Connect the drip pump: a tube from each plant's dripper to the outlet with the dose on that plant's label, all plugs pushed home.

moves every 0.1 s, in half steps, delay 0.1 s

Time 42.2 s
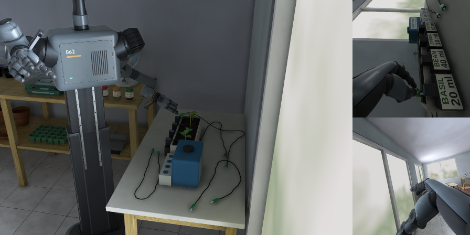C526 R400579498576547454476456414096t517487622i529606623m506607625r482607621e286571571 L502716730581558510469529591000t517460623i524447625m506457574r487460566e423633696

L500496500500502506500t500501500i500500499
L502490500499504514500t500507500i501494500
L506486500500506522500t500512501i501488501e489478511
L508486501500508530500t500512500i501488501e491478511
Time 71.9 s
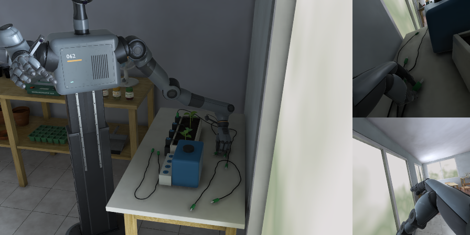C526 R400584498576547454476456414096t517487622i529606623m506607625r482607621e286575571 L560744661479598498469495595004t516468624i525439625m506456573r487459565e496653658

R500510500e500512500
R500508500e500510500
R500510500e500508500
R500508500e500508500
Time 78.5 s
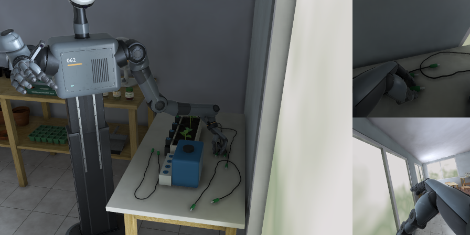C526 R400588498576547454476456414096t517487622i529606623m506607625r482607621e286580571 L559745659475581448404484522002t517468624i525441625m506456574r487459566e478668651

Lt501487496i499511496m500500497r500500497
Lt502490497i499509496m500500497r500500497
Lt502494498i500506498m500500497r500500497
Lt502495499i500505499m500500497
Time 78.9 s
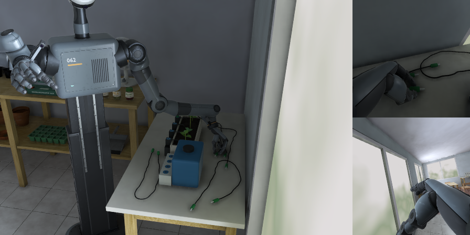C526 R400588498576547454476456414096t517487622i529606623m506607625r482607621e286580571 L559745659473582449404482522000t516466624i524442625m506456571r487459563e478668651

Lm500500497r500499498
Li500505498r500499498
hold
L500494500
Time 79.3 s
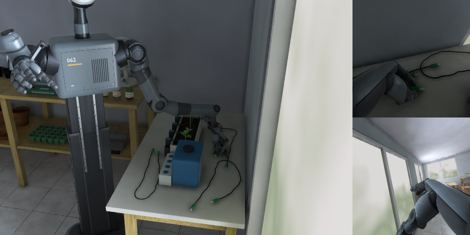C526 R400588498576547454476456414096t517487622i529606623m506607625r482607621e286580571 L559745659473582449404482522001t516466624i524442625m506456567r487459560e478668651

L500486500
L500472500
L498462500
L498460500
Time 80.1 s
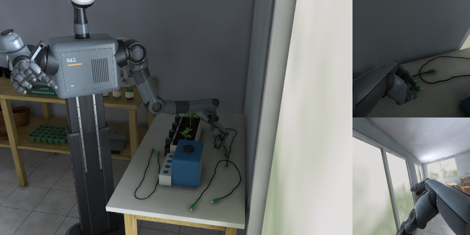C526 R400588498576547454476456414096t517487622i529606623m506607625r482607621e286580571 L559735659473582449404482522001t516466624i525441625m506456567r487458559e474670649

hold
L502488500500506494500t502493498i499507498
L502474502501514486500t502492497i499508497m500500499
L501456508504520478500t502491497i499509497m500499498r500499499
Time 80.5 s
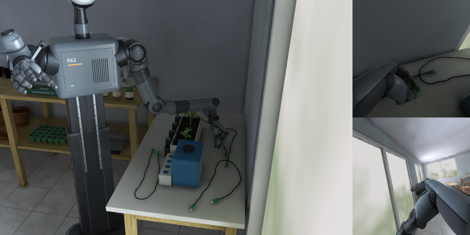C526 R400588498576547454476456414096t517487622i529606623m506607625r482607621e286580571 L559734659474583450404485525001t517466624i525441625m506456567r487458559e474670649

L499442514504522474500r500499498
L493430520504524472500t502491498i499509497m500499498e483504507
L484424525504526472500t503489497i499511496e483502509
L478424530504526472500t503487496i499513495
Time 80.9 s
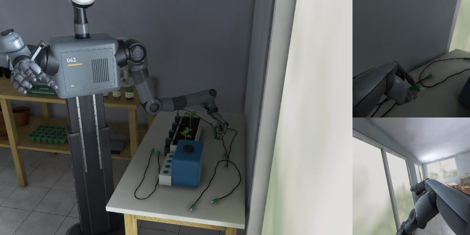C526 R400588498576547454476456414096t517487622i529606623m506607625r482607621e286580571 L559723662481588456408500538001t516466623i524442625m506455565r486457557e471671651

L471428536504526472500t503485495i499514494m500500499
L463434539504526472500t504483494i499516493
L459436541504524470500t504482494i499518493
L455440543502522470500
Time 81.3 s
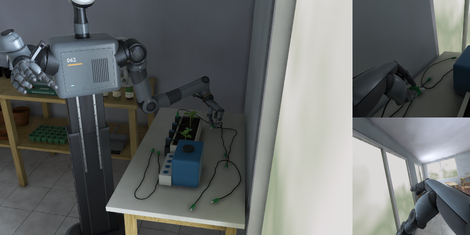C526 R400588498576547454476456414096t517487622i529606623m506607625r482607621e286580570 L552706670495593463420518557000t516465623i524443624m506455563r486457557e465671655

L451444544502520468500
L446450546501512466500e463502509
L444454548499504464500e458504497
L440460548499496464500e461506483
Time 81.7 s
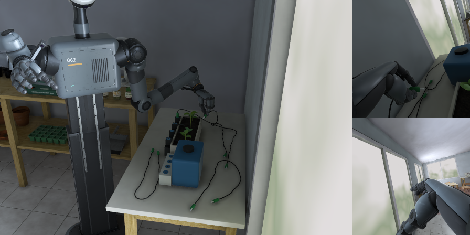C526 R400588498576547454476456414096t517487622i529606623m506607625r482607621e286580570 L542694680514592464434536566000t516466623i524443625m506455563r486457557e457671659

L438464550499488466500e474508466
L436470547499484466500e492508451
R500500500 L434476547500484468500e504506452
L432482547506490468500e513504465
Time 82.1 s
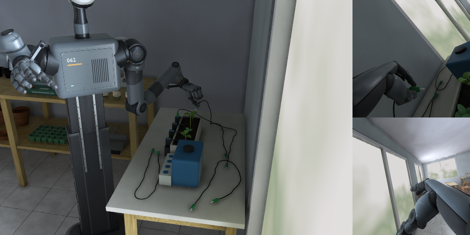C526 R400588498576547454476456414096t517487622i529606623m506607625r482607621e286580570 L531686689538586466440551562000t516466623i524443625m506455563r486457557e452673652

L430490549512496469500e516502479
L430500547518502469500e508500495
L428510547522504472500
L431524541526508476500e458498521
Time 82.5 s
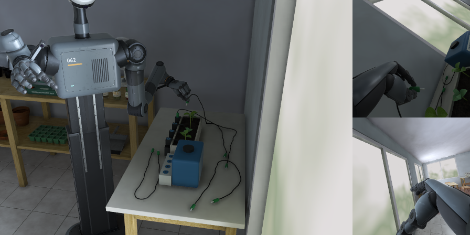C526 R400588498576547454476456414096t517487622i529606623m506607625r482607621e286580571 L515684701561576477453559566000t516466623i524443625m506455563r486457557e453673647

L435538535528512480500t505484495i499515494r500500499e444494526
L444554526530514480500t505490497i499509496e446492520
L455568517532514480500t505492498i499508497e459494511
L467578506532514480500e474496502
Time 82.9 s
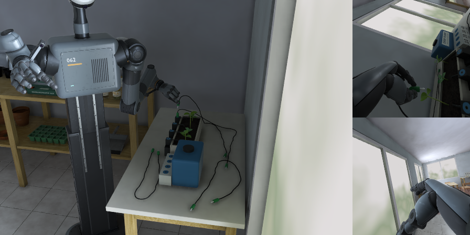C526 R400588498576547454476456414096t517487622i529606623m506607625r482607621e286580571 L502693708571569486468550581001t517466623i524442625m506455563r486457556e444672651

L478580496531514482500t503490497i499510496e490498495
L486572493527512484500t502488497i499511496e501500492
L495556492523510486500t502486496i499513495e505502492
L498536494517506491500t503485495i499515494e505502492
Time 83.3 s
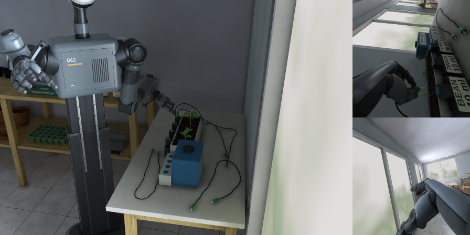C526 R400588498576547454476456414096t517487622i529606623m506607625r482607621e286580571 L498708707579561492482535592001t518466624i524442625m506455563r486457556e440672651

L498520496510504495500t503483494i499516493e504502494
L500508498506502496500t503489497i499511496
Lt502492498i499509497
hold
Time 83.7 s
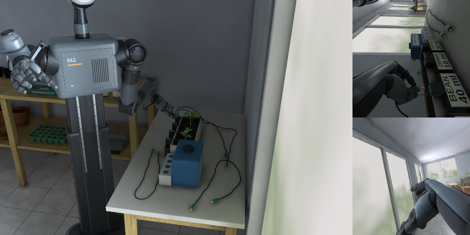C526 R400588498576547454476456414096t517487622i529606623m506607625r482607621e286580571 L498712707582558494486529595001t517466624i524442625m506455563r486457556e441672650

hold
Li499509497
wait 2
L498506498504504496500
L498512498509506493500
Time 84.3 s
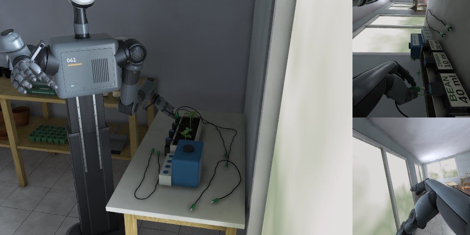C526 R400588498576547454476456414096t517487622i529606623m506607625r482607621e286580571 L498712707581558494486529595001t517466624i524442625m506455563r486457556e441672650

L498516498511506493500
L500516498511506493500
L500510498508504495500
hold
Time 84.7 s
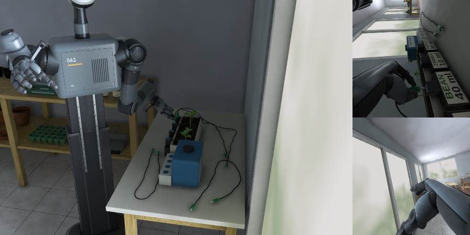C526 R400588498576547454476456414096t517487622i529606623m506607625r482607621e286580571 L498714706584554495491524597001t517466624i524442625m506455563r486457556e441672650

hold
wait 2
L500502502
L500504502
L502506502e510502501
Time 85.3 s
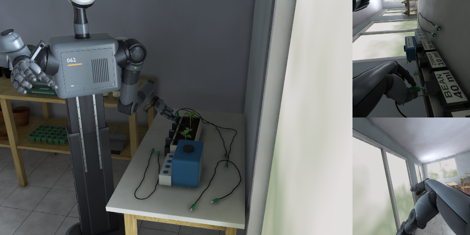C526 R400588498576547454476456414096t517487622i529606623m506607625r482607621e286580571 L498715706585553495492521597001t517466624i524442625m506455563r486457556e441672650

L500508500e512502501
L500508500
L500506500
hold
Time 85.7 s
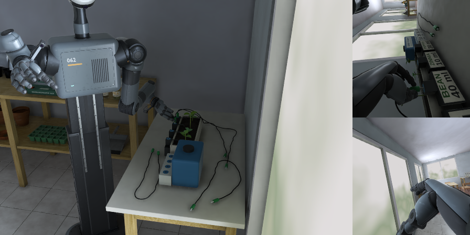C526 R400588498576547454476456414096t517487622i529606623m506607625r482607621e286580571 L498717706585553495493521597001t517466624i524442625m506455563r486457556e442672650

Lt503489497i499511496
Lt503488496i499512495
Lt503485495i499515494
L500506500t503483495i498517493
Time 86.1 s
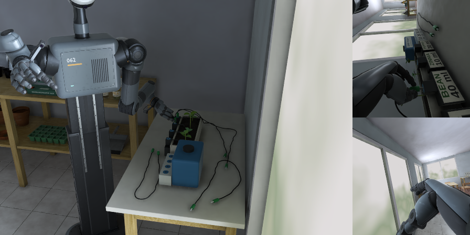C526 R400588498576547454476456414096t517487622i529606623m506607625r482607621e286580571 L498717706585553495493521597001t517466624i524442625m506455563r486457556e442672650

L500508500t504482494i499518492
L500510502
L500510502
L502510502
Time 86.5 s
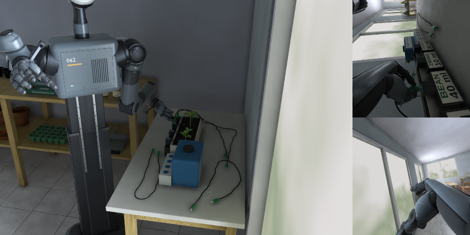C526 R399588497576547454476456414096t517487622i529606623m506607625r482607621e286580571 L498718706585553495493521597000t516465623i524442625m506455563r486457556e442672651

hold
hold
hold
L500502500t502491498i499509497
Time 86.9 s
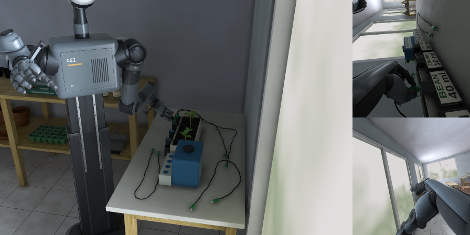C526 R400588498576547454476456414096t517487622i529606623m506607625r482607621e286580571 L498718706585553495493521597000t516465623i524442625m506455563r486457556e442672651

Lt500499500i500501500
L502502500t500501500i500499500
Lt500502500i500499500
Lt501502500i500498500
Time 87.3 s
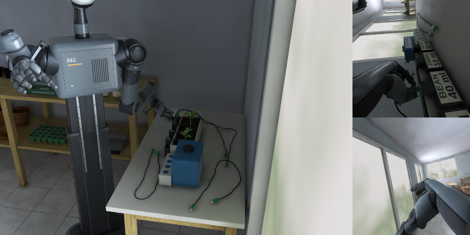C526 R400588498576547454476456414096t517487622i529606623m506607625r482607621e286580571 L498718706585553495493521597002t515466624i525440625m506455563r486457556e442672651

L500498500t501503500i500498500
Lt500503500i500496500
L500498500t500503500i500498500m500501502r500501502
L504490500496502504500m500501506r500501505
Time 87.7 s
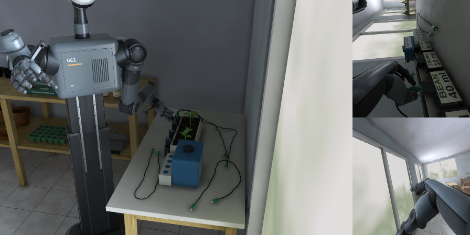C526 R400588498576547454476456414096t517487622i529606623m506607625r482607621e286580571 L498718706585553495492521597006t516469624i525438625m506455563r486457556e442672651

L508482501491504507500t501495500i500504500m500501511r500502510e493496516
L510478503489506509500t501493500i500506500e486494521
L506480504489504509500i500506500m500500506r500501506e486494521
L504486502494502506500t501499499e491498513
